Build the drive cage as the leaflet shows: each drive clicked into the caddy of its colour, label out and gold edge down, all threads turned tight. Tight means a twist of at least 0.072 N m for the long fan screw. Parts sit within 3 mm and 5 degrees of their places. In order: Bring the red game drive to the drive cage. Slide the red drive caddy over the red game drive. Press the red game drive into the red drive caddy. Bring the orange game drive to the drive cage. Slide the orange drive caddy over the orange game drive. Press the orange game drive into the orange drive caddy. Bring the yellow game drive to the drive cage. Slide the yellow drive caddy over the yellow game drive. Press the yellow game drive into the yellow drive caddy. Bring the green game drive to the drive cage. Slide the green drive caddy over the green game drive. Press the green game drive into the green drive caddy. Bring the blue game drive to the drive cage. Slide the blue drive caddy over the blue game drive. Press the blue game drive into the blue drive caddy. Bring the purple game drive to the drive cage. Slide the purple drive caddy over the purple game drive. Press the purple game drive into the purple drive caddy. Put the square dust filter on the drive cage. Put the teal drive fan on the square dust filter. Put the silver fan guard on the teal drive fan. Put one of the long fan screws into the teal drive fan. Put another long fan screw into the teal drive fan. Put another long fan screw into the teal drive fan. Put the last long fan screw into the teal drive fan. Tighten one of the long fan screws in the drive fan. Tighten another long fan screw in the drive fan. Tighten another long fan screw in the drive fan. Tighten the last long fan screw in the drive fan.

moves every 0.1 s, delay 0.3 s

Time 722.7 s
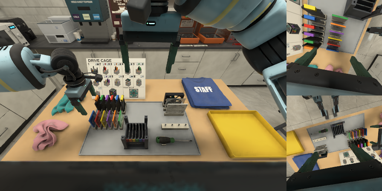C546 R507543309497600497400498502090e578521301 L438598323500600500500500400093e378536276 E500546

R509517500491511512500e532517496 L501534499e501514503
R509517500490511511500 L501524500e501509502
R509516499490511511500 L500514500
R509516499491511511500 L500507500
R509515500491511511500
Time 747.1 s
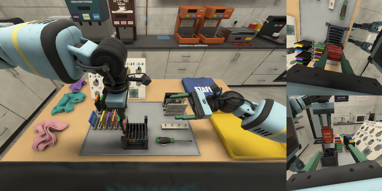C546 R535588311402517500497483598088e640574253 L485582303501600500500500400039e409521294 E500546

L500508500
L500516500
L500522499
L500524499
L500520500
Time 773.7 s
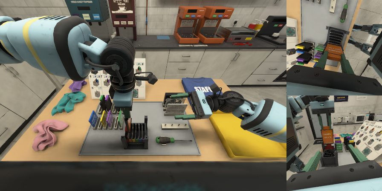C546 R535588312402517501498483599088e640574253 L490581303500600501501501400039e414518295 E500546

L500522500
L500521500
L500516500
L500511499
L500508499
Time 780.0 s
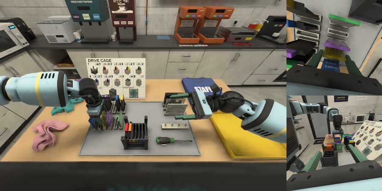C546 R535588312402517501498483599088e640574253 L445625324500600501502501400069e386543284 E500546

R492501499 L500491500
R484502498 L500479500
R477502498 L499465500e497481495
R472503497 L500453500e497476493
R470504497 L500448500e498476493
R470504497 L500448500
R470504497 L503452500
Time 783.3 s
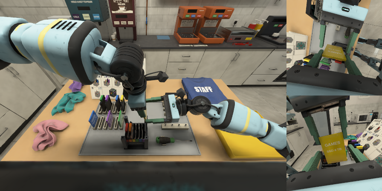C546 R505592309401517500497484599088e625582271 L504582310517597517502517401069e419517296 E500546

hold
hold
hold
hold
hold
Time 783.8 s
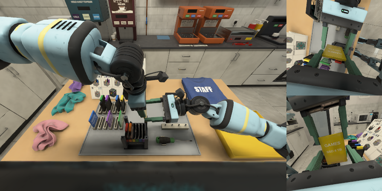C546 R505592309401517500497484599069e625582271 L504582310517597517502517401069e419517297 E500546

L500500500500500500515
hold
hold
hold
L496499500
L488498499
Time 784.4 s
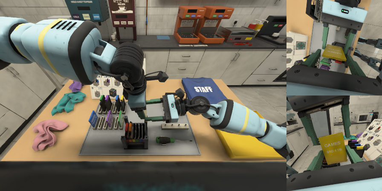C546 R505592309402517500497484599069e625582271 L504582310517597517502517401084e419517297 E500546

L478499504
L471504512499500501500
L470511522497500503500
R500500500 L474516533496500504500
L478519539496500504474
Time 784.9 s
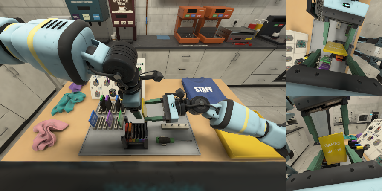C546 R505592309401517500497484599069e625582271 L497582312516597517502517401084e410518294 E500546

L479521541495500505500
L479521540495500505500e506512506
L479520540496500505500
L479520540497500504500
L480522538496500504500
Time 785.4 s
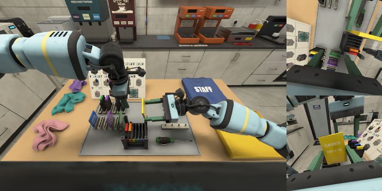C546 R505592309402517500497484599069e625582271 L483592331509599508501508400058e408527296 E500546

L483523533497500504500
L487525525498500503500
L492523516499500502500
L497517507
L499510502
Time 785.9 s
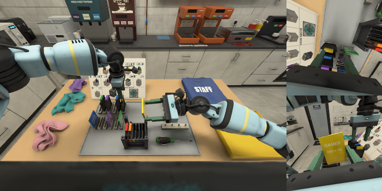C546 R505592309402517500497484599069e625582271 L472604350502600501501501400058e415536300 E500546

hold
hold
hold
hold
hold
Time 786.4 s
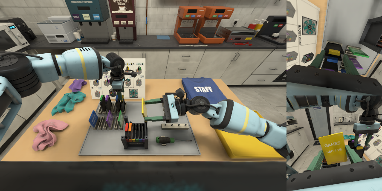C546 R505592309401517500497484599069e625582271 L470611354500600500501500400058e416539301 E500546

L501508500
L501516499500499500500
L501518499500499499500
L501514500
L501508500
hold
L500500500
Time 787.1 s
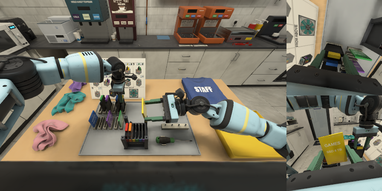C546 R505592309402517500497484599069e625582271 L470617353501600500502500400058e416543301 E500546

L500500500500500500472
hold
hold
hold
hold
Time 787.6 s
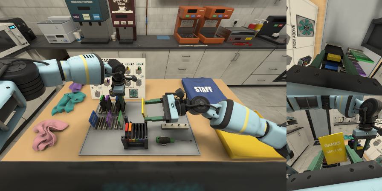C546 R505592309402517500497484599069e625582271 L470618353501600500502500400043e416543302 E500546

hold
L500491500
L500480500
L499465500
L500455500e498474497
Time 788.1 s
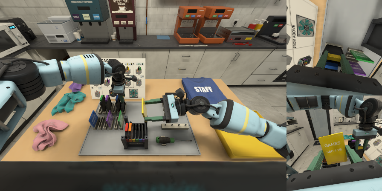C546 R505592309402517500497484599069e625582271 L470617353501600500502500400039e416543301 E500546

L500449500
L500450499
L500451498500499500500
L501456494501499500500
L505469482502500498500
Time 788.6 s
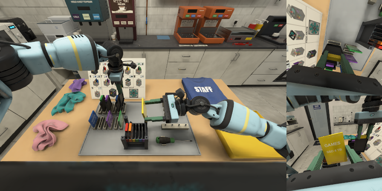C546 R505592309401517500497484599069e625582270 L470593353502600501501501400039e415530299 E500546

L510484468503500497500
L512496458504500496500
L513501453504500495500e478492487
L514503451504500494500e480492487
L515503451505501495500
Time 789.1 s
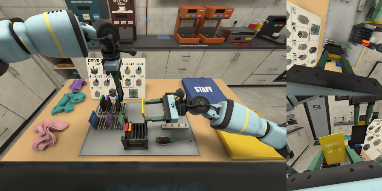C546 R505592309401517500497484599069e625582270 L474578340505600506502506400039e408522294 E500546

L516503454504501495500
L519501458503500495500
L523499469503500496500
L526498481
L523498491e520492507
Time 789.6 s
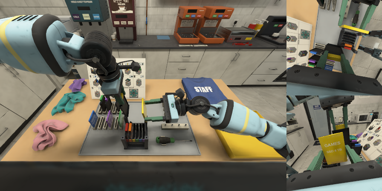C546 R505592309401517500497484599069e625582271 L484580315515598515503514401039e401518289 E500546

L516498497e515492504
L508498500e507497502
L502499500500500499500
hold
hold
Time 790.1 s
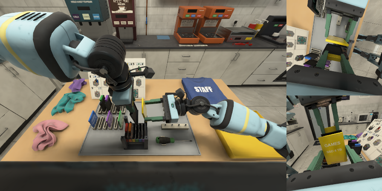C546 R505592309401517500497484599069e625582271 L494578309516597516503516401039e409515292 E500546

hold
L500500500
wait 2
L508498500501500500500
L516496499501501500500
L517496499
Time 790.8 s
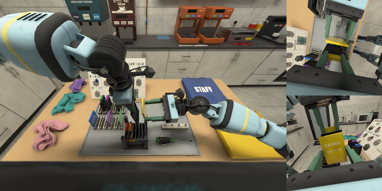C546 R505592309402517500497484599069e625582271 L494579309517597516503516401039e409515292 E500546

L514497500
L510498500
L507498500
L507498500
L506499499
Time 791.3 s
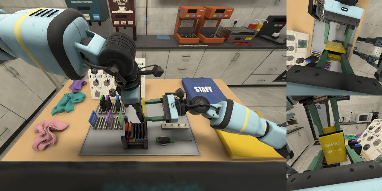C546 R505592309402517500497484599069e625582271 L501577309517597517502516401039e416514294 E500546

L504500499
hold
hold
hold
hold
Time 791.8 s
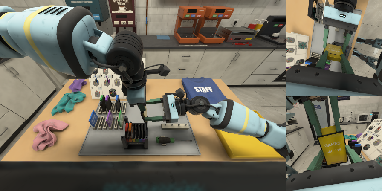C546 R505592309401517500497484599069e625582271 L504576309517597517502516401039e418514295 E500546

R500500500500500500531
hold
hold
hold
hold
hold
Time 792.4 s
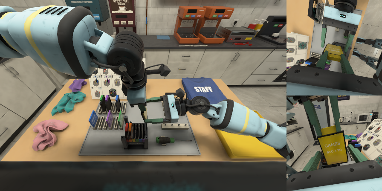C546 R505592309401517500497484599100e625582271 L504577309517597517502516401039e418514295 E500546

R499500499 L500499501500496499500
R497501497 L500499501499489498500
R496501496 L500500500496478497500
R496501496 L500500499494466494500e502492497
R497501497 L500500500494458493500
R498500498 L499499500493456493500
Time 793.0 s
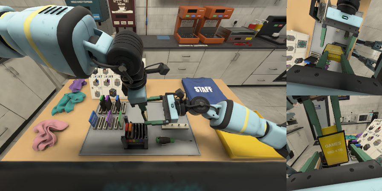C546 R504592308402517500497484599100e625582271 L504576309517597517514515402039e419513295 E500546

L500499500493456492500
L500500500493455492500e501490495
L500500500493457493500
L500499500493461494500
L500501500494469495500
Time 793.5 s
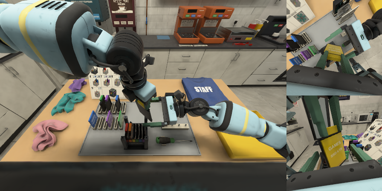C546 R503592307401517500497484599100e625582271 L504576309517597517582496442039e419508293 E500546

L500500500497480496500
R499500501500500500460 L500499500499489498500
R498500500500500500460
R498501500500500500460
R499500500500500500460 L500500500
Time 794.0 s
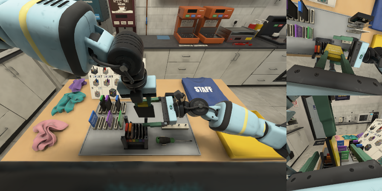C546 R503592307401517500497484599100e625582271 L504576309517597517599483497039e420506292 E500546

R500500500500500500460
R500500500500500500460
R500500500500500500463
hold
R500500499
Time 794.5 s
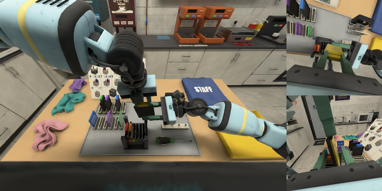C546 R502593307401517500497484599030e624582272 L504576309517597517599483498039e420506292 E500546

hold
hold
L499500501500500500500
hold
hold
hold
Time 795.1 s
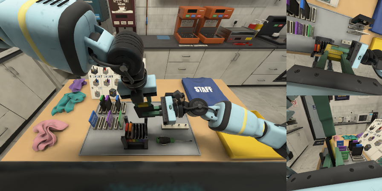C546 R502593308402517501498484599008e625582272 L504576309517597516599483499039e420506292 E500546

L500499500
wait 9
R500500499500499500517
hold
hold
L500500500
R501500501500500500540
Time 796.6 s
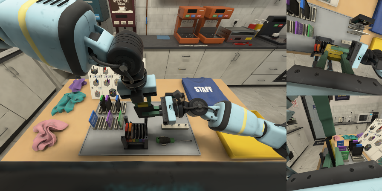C546 R502593307402517500497484599017e624582272 L504576309517597516599483499039e420506292 E500546

R507499501500500500540e505495497
R516498502500500500540e510494492
R528496504500501500534
R539495505 L500500500501501500500
R544493505501500500500 L500499500502508501500
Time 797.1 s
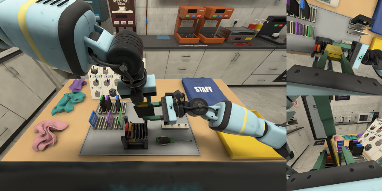C546 R504592308402517500497484599061e627581270 L504576309517597517599483499039e420506292 E500546

R544494505 L500500499502516503500e500500500
R539495505 L500500500504528505500
R533495505 L501499500507539506500
R523497503 L500500500507543507500
R514498502501500500500 L500500500507544508500
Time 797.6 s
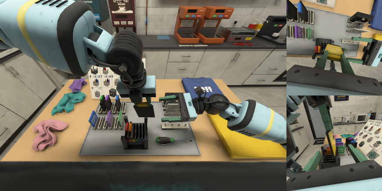C546 R526589311402518501498483599088e637576257 L504576309517597517597486481039e420507292 E500546

R506499501 L500500500508545508500e499506503
L500500500508545507500
L500500500507541507500
R500500500 L500499500505535506500
L500499500504525504500
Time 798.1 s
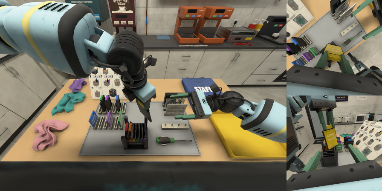C546 R535588312402518501498483598088e640574253 L504576309517597517551506414039e419511294 E500546

L499500500502516503500e500500500
L497502498500508503500
L494503496497502503500
L488505493494499506500
L483507491492499509500
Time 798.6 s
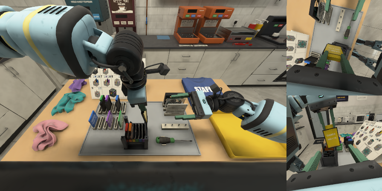C546 R535588312402518501498483598088e640574253 L504576309517597516502516401039e418513295 E500546

L483507491492500509500
L486506492493500507500
L490504494495499505500
L494502497497499503500
L497500499499500502500
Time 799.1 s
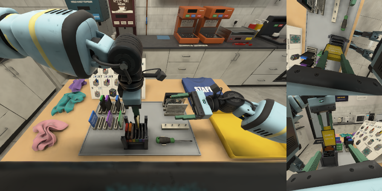C546 R535588312402518501498483598088e640574253 L496580304504600504501504400039e418514295 E500546

hold
hold
hold
hold
hold
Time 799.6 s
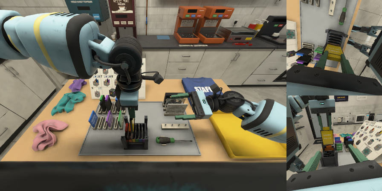C546 R535588312402518501498483598088e640574253 L494580303500600500501500400039e418514295 E500546

hold
L500506500
L500512499500500499500
L500518499
L500521500
L500522500e502509504
L500520500e502507503
L500516500e502507503
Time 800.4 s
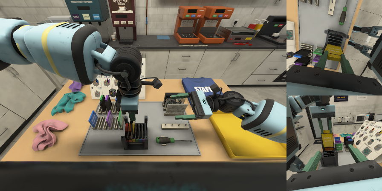C546 R535588312402518501498483598088e640574253 L494588303501600500501500400039e419518297 E500546

L500511499e501505502
L500508500e501505502
L500506500e500503501
Le500502501
hold
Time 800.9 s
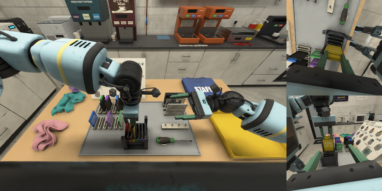C546 R535588312402518501498483598088e640574253 L494596303500600500501500400039e420522299 E500546

L500500500
hold
L500501500
L500507500
L501514500
L501521500
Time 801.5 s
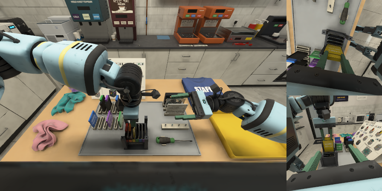C546 R535588311402518501498483598088e640574253 L494598303500600500501500400039e420522299 E500546

L500525500500500499500
L500526499
L501523499
L501517500
L501512500
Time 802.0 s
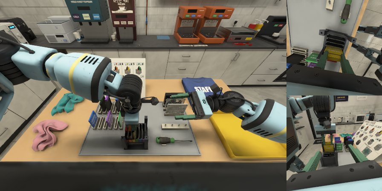C546 R535588311402518501498483598088e640574253 L494609303501600500502500400039e421529301 E500546

L501509500e502503501
L501507500e502501500
L501503500
hold
hold
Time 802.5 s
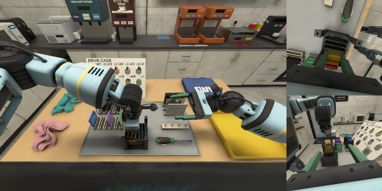C546 R535588312402518501498483598088e640574253 L494616303500600500502500400039e422533302 E500546

hold
L501501500499500499511
hold
L501500500500500500500
L500500500
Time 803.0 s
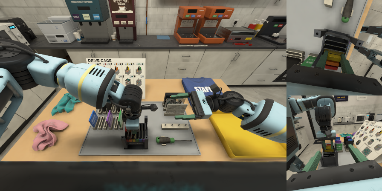C546 R535588312402518501498483598088e640574253 L494617303501600500502500400046e422533302 E500546

L499498500
L499490500
L499480501
L494473506
L486471512
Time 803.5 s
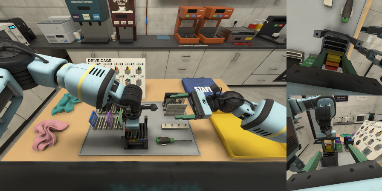C546 R535588312402518501498483598088e640574253 L494615303501600500502500400050e422532302 E500546

L474484523
L465499532500500501536
L462508535
L465511533500501500500
L473517524e485509495
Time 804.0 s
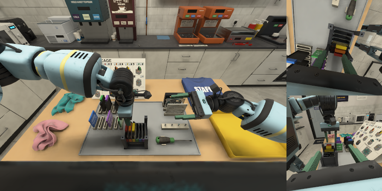C546 R535588312402518501498483598088e640574253 L483605313500600500502500400057e411528298 E500546

L482523515
L491522508
L497516503
L500508501
hold
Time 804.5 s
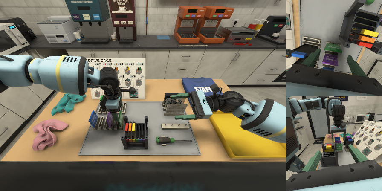C546 R535588312402518501498483598088e640574253 L470615324500600500501500400086e403534295 E500546

L500500500
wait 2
L500505500
L501510500
L501515500
L500516500500500501500
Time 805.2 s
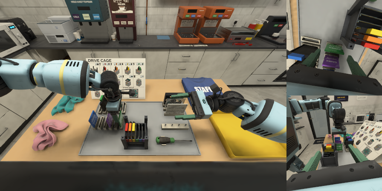C546 R535588312402518501498483598088e640574253 L470617325500600500501500400086e403536296 E500546

L500513499
L500509499
L500505500
hold
hold
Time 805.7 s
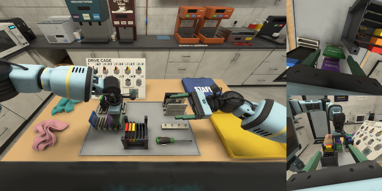C546 R535588312402518501498483598088e640574253 L470624324499600500501500400086e405540297 E500546

L500500500500499500474
hold
hold
hold
hold
hold
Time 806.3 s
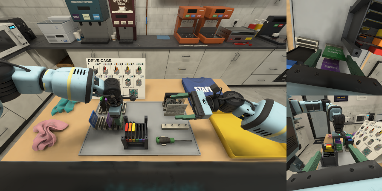C546 R535588312402518501498483598088e640574253 L470625325499600500502500400070e405540297 E500546

R492501499 L500490500
R483502499 L500478500
R476502498 L500464501e496478495
R473503497 L499454500
R471504496 L500448500
R470504497 L501448500
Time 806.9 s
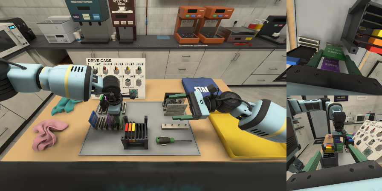C546 R530589311402518501498483598088e637577256 L470619324499600500502500400069e404535296 E500546

R470503497e487504518 L503450499500500500500
R472503497e488503518 L508456496501500499500
R479502498e490503514 L522469491503500497500e508481498
R486502499e493502509 L535483485505500495500
R494500500e496500504 L544490481507501494500
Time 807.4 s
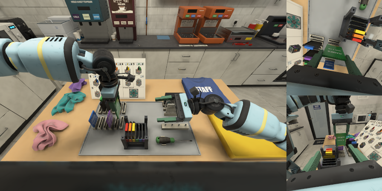C546 R514591310402517501498483598088e630580266 L471591324500600501502501400069e402522291 E500546

Re499500501 L547496479507501493500
L545498480506500492500
L540498482506500493500
L529498487505500495500
L518498492502500497500
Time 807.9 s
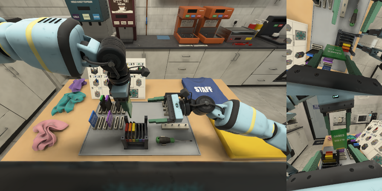C546 R509591309402517501498483598088e628581268 L492583315511599512501512401069e413516294 E500546

L508499497
R499500500
hold
hold
L500500499501500500500
